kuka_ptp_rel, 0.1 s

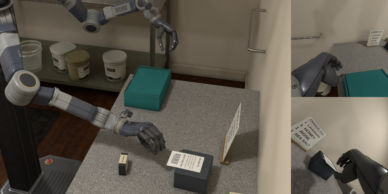R joints 43 62 -113 55 -46 -50 124, 716 -356 98, 72 -36 -60, 63 -4 77, 23, tips 15 28 124, 21 66 126, 4 66 126, -13 65 122, -28 68 109. L joints 45 42 -43 82 51 -67 23, 612 230 173, 10 -57 -81, -99 -17 0, 20, tips 15 -29 124, 21 -64 125, 4 -64 125, -13 -65 122, -28 -67 109. Torso joints 728. Base. Camera 949 -1370 1031, -22 79 -57, 96 26 0

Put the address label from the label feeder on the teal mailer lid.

R: PTP_REL {A1 -3.33, A2 -1.32, A3 0.41, A4 -5.83, A5 -2.64, A6 -0.81, A7 4.77}
R: GRIP(22.4)
L: PTP_REL {A1 0.02, A2 -0.03, A3 -0.01, A4 0.06, A5 -0.02, A6 -0.02, A7 0.01}
L: GRIP(19.5)
